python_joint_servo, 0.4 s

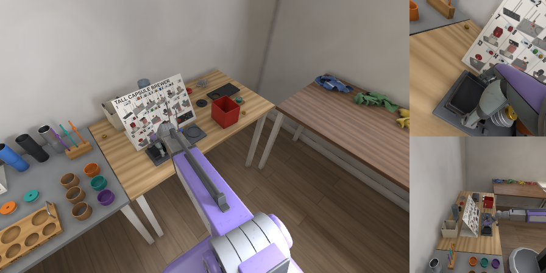R joints 6 73 114 16 -42 -20, 712 -16 43, -7 7 -100, 99 12 -6, 91, tips 16 -8 122, 22 98 121, 5 98 123, -12 98 119, -28 95 102. Torso joints 717. Base. Camera 21 129 894, 55 -36 -75, -55 -84 0
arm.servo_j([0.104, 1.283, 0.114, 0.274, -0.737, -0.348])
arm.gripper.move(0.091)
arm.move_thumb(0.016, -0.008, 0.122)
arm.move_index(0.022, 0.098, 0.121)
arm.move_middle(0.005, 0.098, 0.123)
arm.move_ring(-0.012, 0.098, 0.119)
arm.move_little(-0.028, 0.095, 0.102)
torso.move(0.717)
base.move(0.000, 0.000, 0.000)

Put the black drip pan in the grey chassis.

arm.servo_j([0.087, 1.263, 0.106, 0.223, -0.662, -0.326])
arm.gripper.move(0.076)
arm.move_thumb(0.014, 0.020, 0.123)
arm.move_index(0.020, 0.088, 0.123)
arm.move_middle(0.004, 0.090, 0.123)
arm.move_ring(-0.012, 0.095, 0.120)
